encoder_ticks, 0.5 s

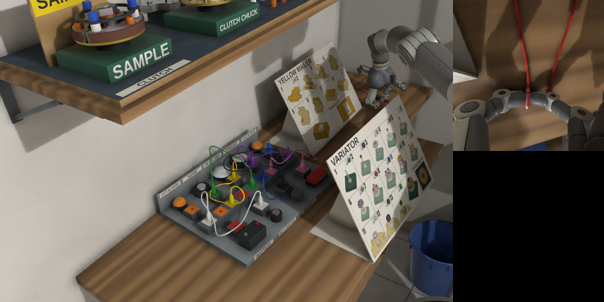R joints 46 70 -33 49 6 72 28, 427 -679 866, -7 -16 -98, -43 -89 17, 5, tips 0 -16 158, 30 125 157, 0 12 161, -30 125 157. Torso joints 770. Base. Camera 293 1013 1739, 38 -74 -55, -91 -41 -8
2567,2849,1673,2602,2117,2864,2363,5,0,-16,158,30,125,157,0,12,161,-30,125,157,770,0,0,2048

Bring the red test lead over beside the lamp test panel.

2565,2842,1670,2603,2111,2872,2361,0,0,-14,156,30,115,165,0,7,157,-30,113,166,770,0,0,2048
